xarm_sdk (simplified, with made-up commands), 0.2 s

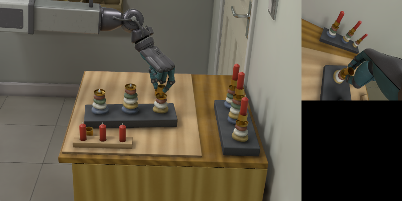R 795 -55 933, -2 -3 -100, 79 -61 1, 19, tips 14 29 122, 24 63 122, 7 63 123, -8 29 64, -17 31 56. Base. Camera 572 -1483 1667, 11 87 -48, 99 -12 3
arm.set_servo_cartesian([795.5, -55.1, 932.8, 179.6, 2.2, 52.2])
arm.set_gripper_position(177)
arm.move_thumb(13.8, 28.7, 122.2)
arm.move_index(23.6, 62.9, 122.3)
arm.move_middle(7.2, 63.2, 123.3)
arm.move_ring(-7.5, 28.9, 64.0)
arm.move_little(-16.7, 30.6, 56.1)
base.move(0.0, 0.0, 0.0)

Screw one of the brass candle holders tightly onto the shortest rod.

arm.set_servo_cartesian([795.0, -54.6, 931.9, 179.6, 2.2, 51.7])
arm.set_gripper_position(39)
arm.move_thumb(17.8, 45.7, 117.2)
arm.move_index(22.6, 55.9, 121.3)
arm.move_middle(6.2, 53.2, 119.3)
arm.move_ring(-7.9, 28.6, 63.7)
arm.move_little(-16.2, 30.6, 56.7)
base.move(-0.1, 0.1, 0.0)
